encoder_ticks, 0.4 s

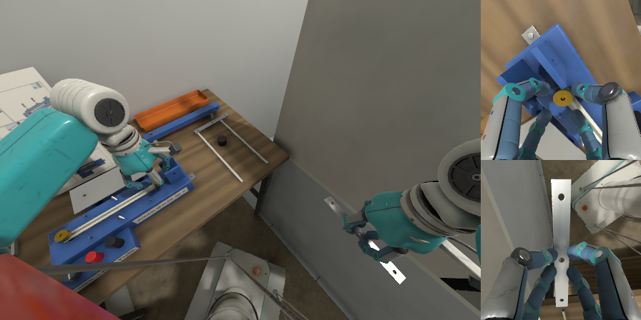R joints -6 -2 -21 113 -5 -108 -77, 281 -174 126, 0 -1 -100, -8 100 -1, 20, tips 0 -14 122, 19 0 123, 0 19 123, -16 0 123. L joints -14 7 -5 114 5 -101 72, 257 303 90, -1 1 -100, -37 -93 0, 37, tips 0 26 123, 26 0 123, 0 -25 123, -26 0 123. Torso joints 651. Base. Head 20 55. Camera 143 25 455, 54 20 -82, 34 -94 0
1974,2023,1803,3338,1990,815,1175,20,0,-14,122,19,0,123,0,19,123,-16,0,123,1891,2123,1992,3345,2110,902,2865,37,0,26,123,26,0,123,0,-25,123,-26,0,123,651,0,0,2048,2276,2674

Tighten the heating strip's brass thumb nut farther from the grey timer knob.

1975,2023,1803,3338,1990,815,1175,5,0,-7,118,6,0,117,0,6,117,-4,0,116,1886,2121,1989,3323,2107,929,2864,20,0,20,122,18,0,121,0,-18,121,-17,0,120,651,0,0,2048,2275,2674
